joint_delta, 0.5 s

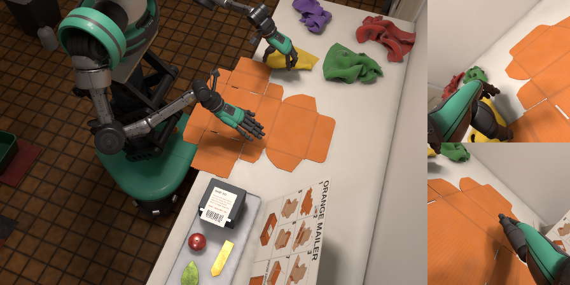R joints 22 32 -34 120 12 -80 39, 478 -120 839, 5 1 -100, 100 8 5, 27, tips 55 104 75, 26 141 101, 4 151 105, -18 145 97, -40 121 88. L joints 34 32 -28 109 22 -87 32, 538 191 881, -3 4 -100, -100 -2 3, 83, tips 15 3 124, 21 -95 127, 4 -97 125, -12 -97 122, -28 -98 106. Torso joints 256. Base. Camera 712 -935 2073, -19 50 -84, 93 36 0

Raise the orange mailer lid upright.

R364515378605273588588499t501500500i500501499m500502497r500500500l500502498 L441590575460581598429499t500499500i500495498m500501500r500501500l499501501 B500500500
